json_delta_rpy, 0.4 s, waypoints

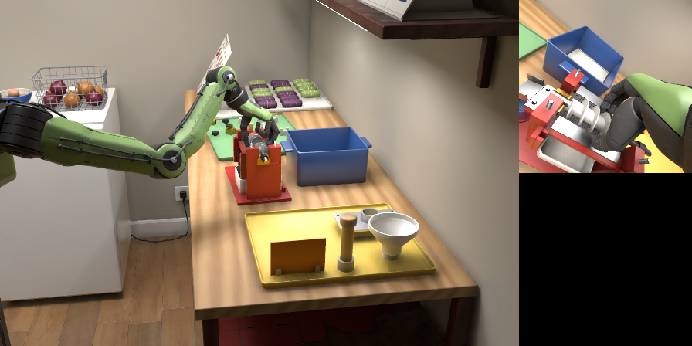R 600 -514 157, -2 -1 -100, 53 -85 0, 47, tips 15 15 124, 24 78 125, 7 77 125, -11 43 56. Base. Camera -882 -1091 763, 85 33 -40, 36 -93 -1

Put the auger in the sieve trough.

{"arm": {"position": {"x": -0.8, "y": -0.4, "z": 44.3}, "rotation": {"roll": 0.9, "pitch": -0.9, "yaw": 0.6}, "grip": 0.50, "thumb": {"thumb_x": 0.0, "thumb_y": -0.3, "thumb_z": 0.0}, "index": {"index_x": 0.0, "index_y": -0.4, "index_z": 0.0}, "middle": {"middle_x": 0.0, "middle_y": 0.9, "middle_z": 0.0}, "ring": {"ring_x": 0.5, "ring_y": -1.6, "ring_z": 7.5}}}
